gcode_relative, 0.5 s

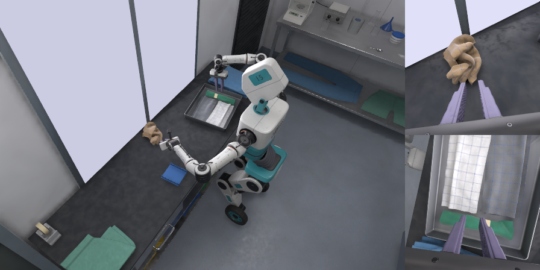R 508 -247 138, -18 2 -98, 96 21 -17, 30. L 553 374 65, 65 -29 -71, -41 -91 0, 27. Base. Camera -290 1231 1639, 33 -53 -78, -81 -58 6

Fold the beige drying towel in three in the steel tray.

T2 G91 G1 X5.2 Y-4.4 Z-6.2 A1.0 B2.6 C4.1 S27.1
